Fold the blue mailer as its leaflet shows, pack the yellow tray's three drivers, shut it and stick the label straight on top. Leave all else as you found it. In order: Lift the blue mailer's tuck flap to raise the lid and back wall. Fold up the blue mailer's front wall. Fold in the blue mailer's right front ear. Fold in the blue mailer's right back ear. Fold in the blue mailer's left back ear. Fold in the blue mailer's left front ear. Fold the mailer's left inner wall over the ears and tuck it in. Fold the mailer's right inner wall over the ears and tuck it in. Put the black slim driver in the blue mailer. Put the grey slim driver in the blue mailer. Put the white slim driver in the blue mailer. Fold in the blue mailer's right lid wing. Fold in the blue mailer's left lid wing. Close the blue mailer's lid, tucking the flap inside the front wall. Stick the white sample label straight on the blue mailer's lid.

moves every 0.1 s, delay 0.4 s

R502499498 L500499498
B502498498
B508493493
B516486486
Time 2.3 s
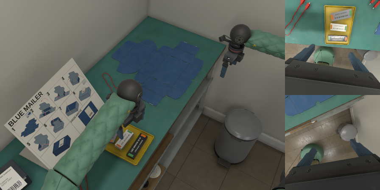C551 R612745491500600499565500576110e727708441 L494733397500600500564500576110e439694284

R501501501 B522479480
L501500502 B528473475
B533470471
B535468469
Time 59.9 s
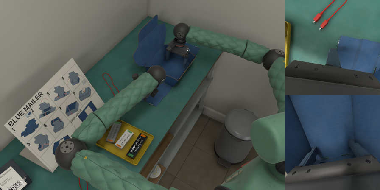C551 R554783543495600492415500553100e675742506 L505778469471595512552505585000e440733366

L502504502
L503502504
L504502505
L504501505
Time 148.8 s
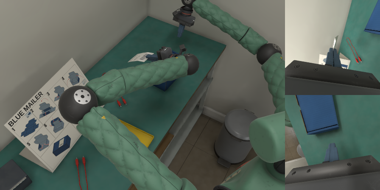C551 R557749563484596477420500559000e667734508 L512716483425534557526594479000e459667374

L536519537e539521541
L535519536e539524539
L533521535e538526536
L524530529e531530530
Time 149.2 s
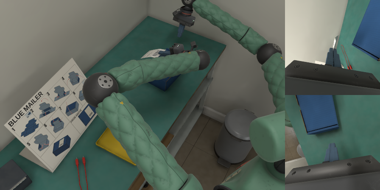C551 R557749563484596477420500559000e667734508 L527725500425534556526594479000e473673393

L515537521e523532524
L505526510e513524515
L501509503
hold
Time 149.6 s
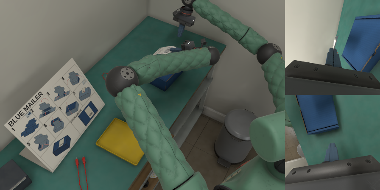C551 R557749563484596477420500559000e667734508 L542734516424534556526594479000e489681408

hold
hold
L500498499500499500500
hold
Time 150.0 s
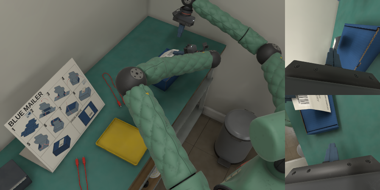C551 R557749563484596477420500559000e666734508 L546745523425533556526594479000e495688414

hold
hold
hold
hold
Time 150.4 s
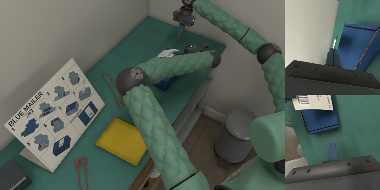C551 R557749563484596477420500559000e667734508 L546745523424534556526594479000e495688414

L499499497
hold
hold
hold
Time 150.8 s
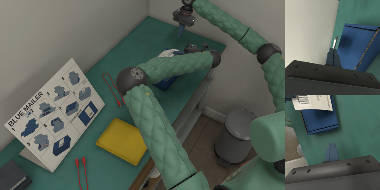C551 R557749562484596477420500559000e667734508 L546745522424534556527594479000e495688414

R488501483 L501505497500500499500
R475505467 L503512496
R468507459e485510500 L503516496
R469507460e484509500 L503515497
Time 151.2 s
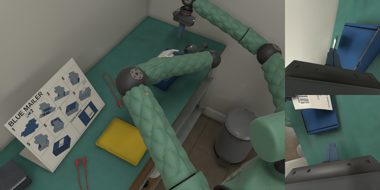C551 R557749563484596477420500559000e667734508 L546745522424534556527594479000e495688414

R470506460e483509500 L504515496
R470508461 L505515495
R473514465 L505514495
R478521470 L504513495
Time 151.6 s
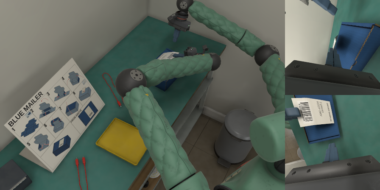C551 R548752552484596478420500559000e664737508 L547750521425534556527594479000e495691415

R488519482 L503509497
R496511493
R500507499
R500507499501500500500 L500497498500500499514
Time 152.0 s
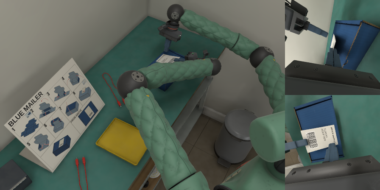C551 R536756536484596478420500559000e658740508 L549757520425534556527594479000e496695417

hold
hold
hold
hold
